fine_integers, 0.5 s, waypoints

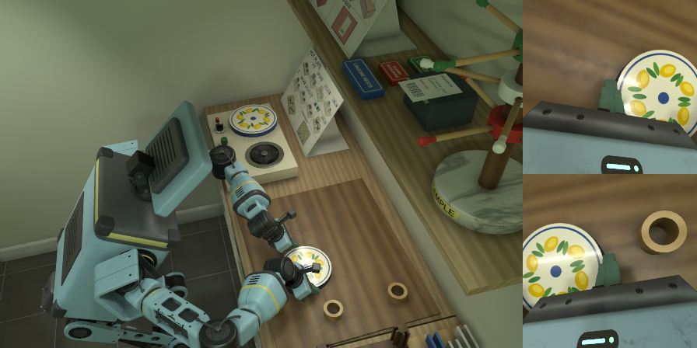R 612 -287 24, 57 3 -82, 6 -100 1, 0. L 598 -98 26, 55 7 -83, 10 -100 -2, 0. Base. Camera 327 -1107 1420, 12 70 -70, 97 -22 -6
61202,-28672,2429,-29923,-970,-9280,0,59829,-9826,2553,-29626,-1357,-8980,0,0,0,0

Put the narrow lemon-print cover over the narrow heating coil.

61594,-25428,5087,-29664,-1255,-9270,0,59955,-7809,5235,-29744,-1440,-9086,45,1,-8,-2
